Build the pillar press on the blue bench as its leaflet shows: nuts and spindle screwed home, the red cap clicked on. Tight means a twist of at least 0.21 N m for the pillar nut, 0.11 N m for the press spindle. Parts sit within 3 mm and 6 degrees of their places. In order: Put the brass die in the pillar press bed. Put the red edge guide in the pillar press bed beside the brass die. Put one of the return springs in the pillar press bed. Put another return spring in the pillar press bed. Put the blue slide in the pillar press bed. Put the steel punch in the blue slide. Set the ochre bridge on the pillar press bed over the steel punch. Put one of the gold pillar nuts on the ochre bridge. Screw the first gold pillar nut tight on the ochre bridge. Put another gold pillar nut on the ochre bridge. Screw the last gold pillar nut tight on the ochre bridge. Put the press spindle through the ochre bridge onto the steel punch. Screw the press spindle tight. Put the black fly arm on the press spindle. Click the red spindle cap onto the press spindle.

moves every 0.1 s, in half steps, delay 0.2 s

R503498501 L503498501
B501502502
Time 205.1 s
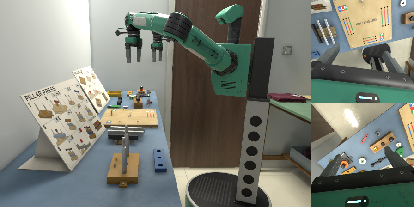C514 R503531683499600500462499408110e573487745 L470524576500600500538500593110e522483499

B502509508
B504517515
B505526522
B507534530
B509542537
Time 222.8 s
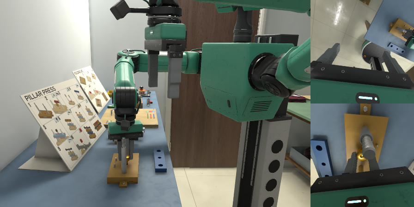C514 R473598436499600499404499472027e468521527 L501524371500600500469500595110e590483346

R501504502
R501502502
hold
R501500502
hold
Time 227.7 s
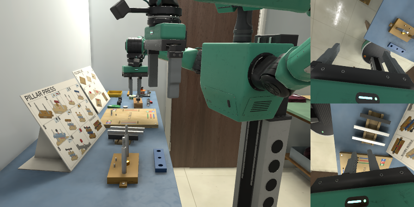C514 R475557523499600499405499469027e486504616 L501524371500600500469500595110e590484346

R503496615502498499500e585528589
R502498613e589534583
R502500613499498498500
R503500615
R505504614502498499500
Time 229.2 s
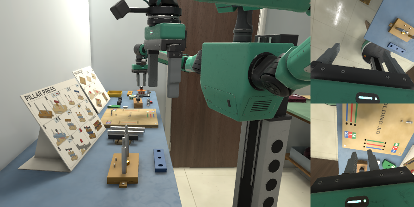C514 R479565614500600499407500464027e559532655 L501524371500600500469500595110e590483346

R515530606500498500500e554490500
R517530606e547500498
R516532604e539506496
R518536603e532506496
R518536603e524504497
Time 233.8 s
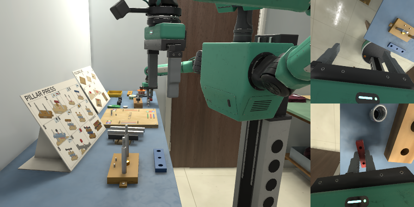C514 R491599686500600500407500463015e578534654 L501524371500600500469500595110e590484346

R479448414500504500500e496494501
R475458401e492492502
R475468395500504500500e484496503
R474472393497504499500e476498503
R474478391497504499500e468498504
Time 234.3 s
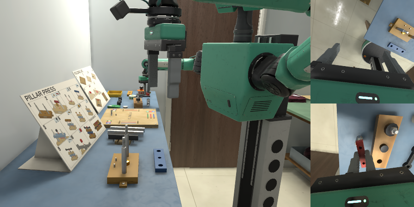C514 R484587662500600501406500466015e577532654 L501524371500600500469500595110e590483346

R473482389498504501500e461496504
R475486388500504500500e455494504
R478488390500504500500e451494503
R478488390498504501500e446492502
R480488389498504501500e435488500
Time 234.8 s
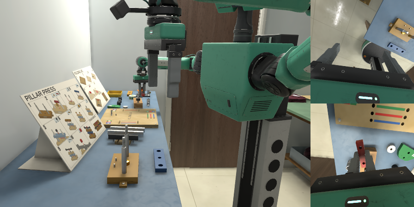C514 R477583632500600501405500470015e567531655 L501524371500600500469500595110e590483346

R481490388500504500500e428484498
R481490388500506500500e423482495
R481492388e417482491
R482492390498504501500
R484492390498506501500
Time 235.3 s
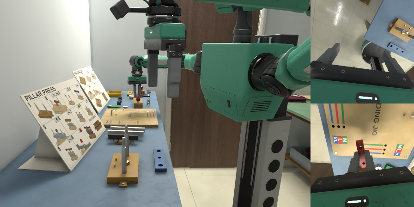C514 R471580602500600501403500474015e547527654 L501524371500600500469500595110e590484346

R485492387500506500500
R485494387500504500500
R486494389498504501500e398476457
R486494389498504501500e400472448
R488494388501506502500
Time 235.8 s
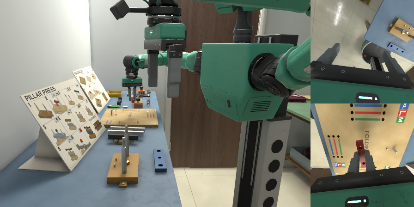C514 R466579571501600500402501479015e521521646 L501524371500600500469500595110e590483346

R488494388501506502500
R490496388498504501500
R490496388498504501500
R492498389500504500500e413478412 L503498501
R494498389500504500500
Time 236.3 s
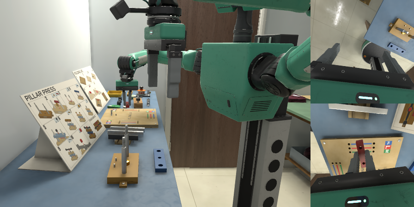C514 R462578540500600500401500483015e494515627 L501524371500600500469500595110e590483346

R492498387498506501500
R494498389498506501500
R497500390
R498502387499504503500
R500504387499506503500e454494389
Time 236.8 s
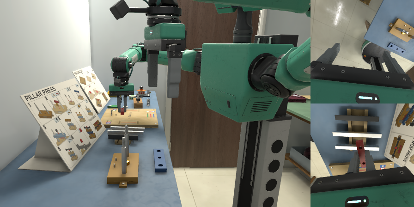C514 R460579509501600500401501488015e475512600 L501524371500600500469500595110e590484346

R502504388
R503504390500504500500
R505506389500504500500
R505506389498504501500
R507508391499504503500
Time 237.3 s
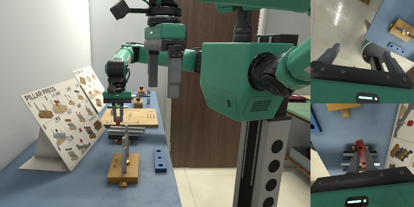C514 R461580478501600501400501492015e465512570 L501524371500600500469500595110e590483346

R510510392499504503500e499504389
R512512391
R511514396498502501500
R511516408498502501500
R509516428498502501500
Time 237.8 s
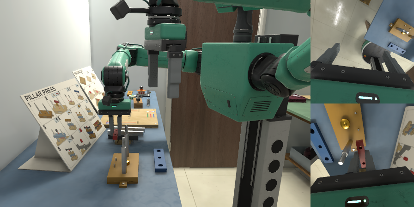C514 R463584447500600501400500495015e465515539 L501524370500600500469500595110e590483346

R506512454
R505510475
R502506493
hold
hold
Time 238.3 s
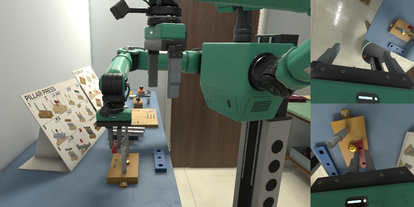C514 R465588435500600500400500496015e468518527 L501524371500600500469500595110e590483346

hold
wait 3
R502498506
hold
hold
hold
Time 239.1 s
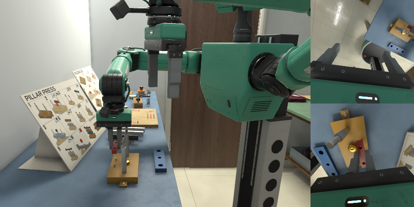C514 R465588435500600500400500496015e468518528 L501524371500600500469500595110e590483346

R499504504
R497514505499502503500
R497528505
R501538502
R503536501
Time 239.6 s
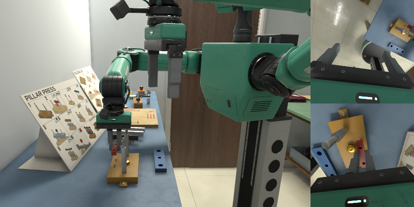C514 R464591436499600500400499497015e468520528 L501524371500600500469500595110e590483346

R501526502
R501516502
R501510502
R501508504
R501506504
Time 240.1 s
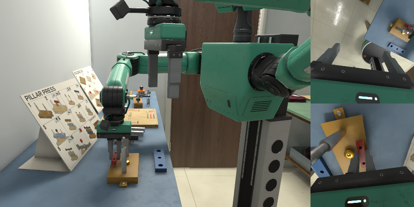C514 R464598436499600500400499497015e468523527 L501524371500600500469500595110e590483346

R501506502
R501504502
hold
hold
hold
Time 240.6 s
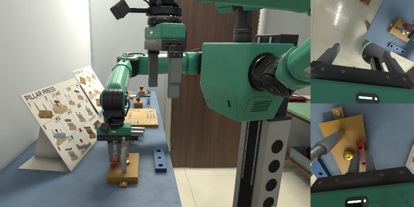C514 R464600436499600500400499497015e468525527 L501524371500600500469500595110e590483346

R501502502
R501506502
R501508502
R501506502
hold
R501500502500500500510
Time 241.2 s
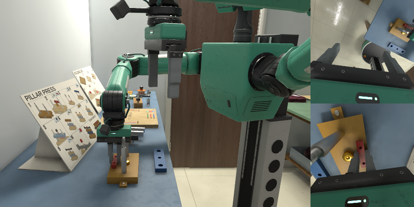C514 R464602436499600500400499497015e468526527 L501524371500600500469500595110e590483346

R501500502500500500506
hold
hold
hold
hold
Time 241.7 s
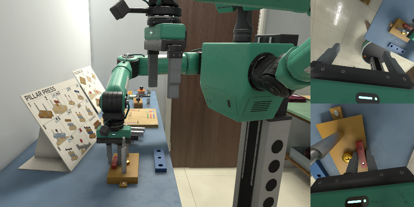C514 R464602436499600500400499497021e468526527 L501524371500600500469500595110e590483346

R501488504
R501474504
R503458501
R503446501
R501436504
R497430509
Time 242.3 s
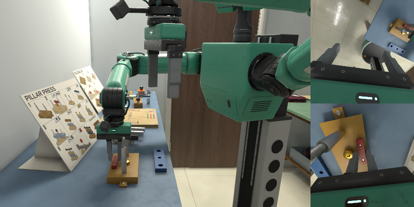C514 R464596436499600500400499497021e468521528 L501524371500600500469500595110e590483346

R493426523
R487424540500500500514
R479430561
R472436578
R470444589
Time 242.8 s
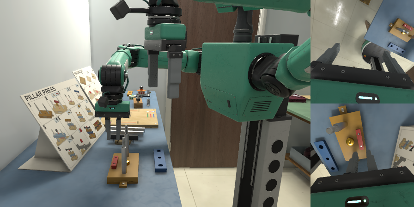C514 R462577442499600499400499497031e466511537 L501524371500600500469500595110e590483346

R469454596e497472583
R468462598
R471466599
R469472602
R470476604
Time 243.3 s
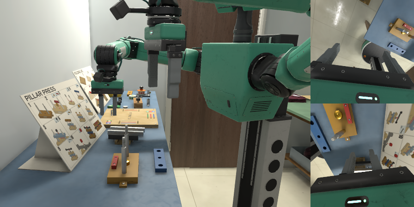C514 R453564466499600499400499497035e466505562 L501524371500600500469500595110e590483346

R468478605
R467480603
R466484603
R465488601e524502574
R463490602e526500569
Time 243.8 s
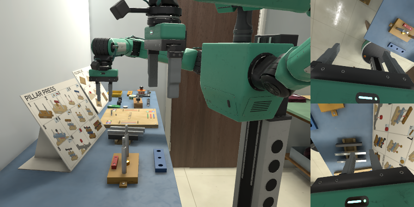C514 R444558494499600499400499497035e470505587 L501524371500600500469500595110e590484346

R461490601e526506563
R456494600e527510559
R454498599500498500500e524512549
R450502595e522510541
R445506591
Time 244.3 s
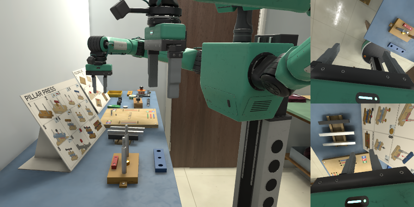C514 R432556521499600500400499497035e478506605 L501524371500600500469500595110e590483345

R439514584
R432522578
R424532564
R417540549
R413548532500500500500
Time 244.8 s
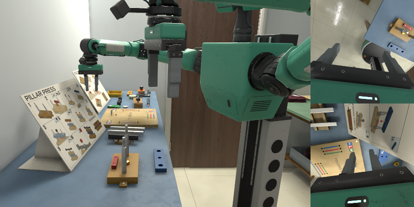C514 R415560545500600499400500496035e481510610 L501524371500600500469500595110e590483345

R413554517
R415558502
R418560492
R431554486
R449546485
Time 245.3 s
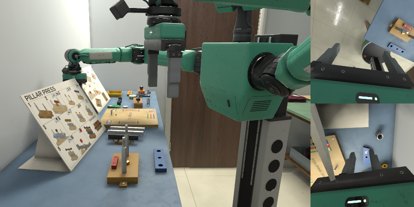C514 R391575551501600499400501496035e472517594 L501524371500600500469500595110e590483345

R469532487
R485522492
R496508495
R501502497
hold
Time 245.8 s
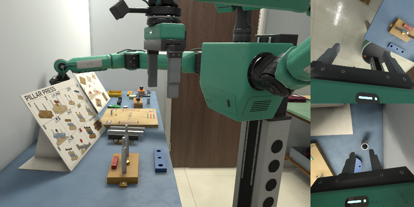C514 R381585548500600500400500496035e468522583 L501524371500600500469500595110e590483345

hold
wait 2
R504498499
hold
R502498499
hold
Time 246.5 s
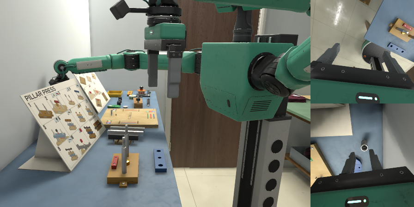C514 R381585548500600500400500496035e468522583 L501524371500600500469500595110e590483345

hold
R501504502
R499512504
R496528508
R496540508
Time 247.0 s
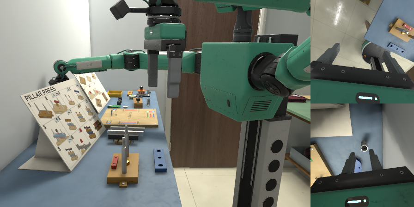C514 R381586548500600500400500496035e468523583 L501524371500600500469500595110e590483345

R497542505
R501538502
R503526501
R503516501
R503508501
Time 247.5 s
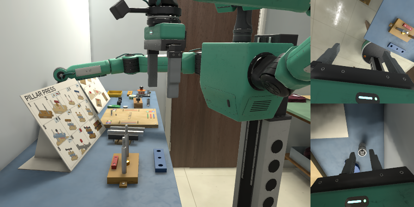C514 R379597549500600500400500496035e467528580 L501524371500600500469500595110e590483345

hold
hold
R503496501500500500465
hold
hold
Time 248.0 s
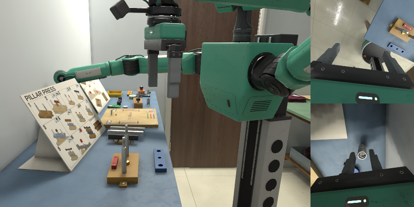C514 R379599549500600500400500496035e467529580 L501524371500600500469500595110e590483345

hold
hold
hold
R504488501
R504474501
R509454503
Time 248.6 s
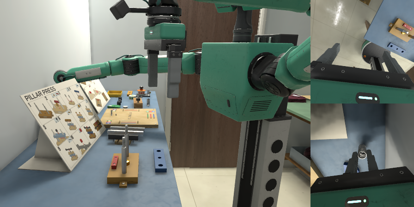C514 R379598549500600500400500496023e467529579 L501524371500600500469500595110e590483345

R518438505e502464520
R534422508
R554416510
R573418511
R584426507
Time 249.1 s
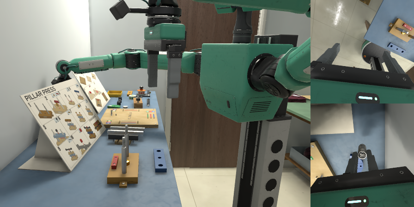C514 R386581550499600500400499496023e471518591 L501524371500600500469500595110e590484346

R590436499
R593444489
R595450476501500497500
R593454462
R586460446
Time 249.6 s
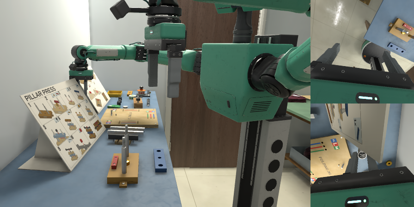C514 R410564548499600500400499496023e481511610 L501524371500600500469500595110e590484346

R577464432e498480492
R568472418e485478473
R560476410
R551480404500500500500
R546482401
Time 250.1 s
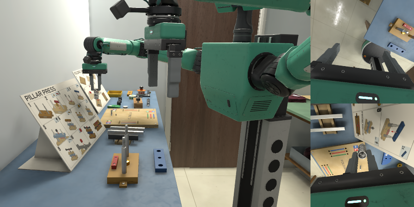C514 R429556529500600500400500496023e480506607 L501524371500600500469500595110e590483346

R542486401
R540488401500500500500e470480426
R538490400
R535490399
R533492397
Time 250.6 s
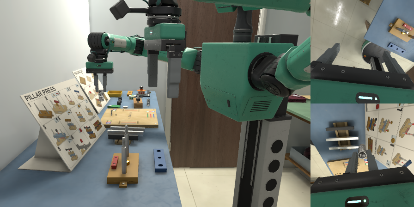C514 R440553502500600501400500496023e472502589 L501524371500600500469500595110e590483346

R533494399
R535496399
R536498401
R538498400e494490401
R538500402
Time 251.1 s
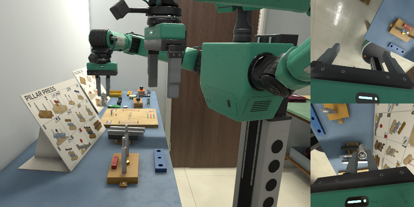C514 R448551476500600501400500496023e467500570 L501524371500600500469500595110e590483346

R541500403
R543504405
R545504404
R548506405
R549508409
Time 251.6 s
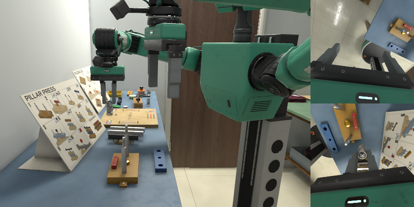C514 R459552448500600501400500496023e467498544 L501524371500600500469500595110e590483346

R548512413
R544512425
R536514442
R525514465
R515512483
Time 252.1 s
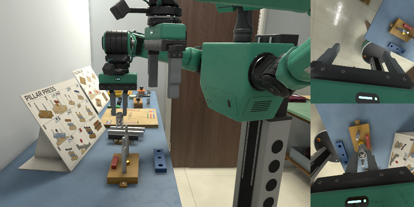C514 R472556423500600501400500496023e474501517 L501524370500600500469500595110e590483346

hold
R503500501
hold
hold
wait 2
R502496506
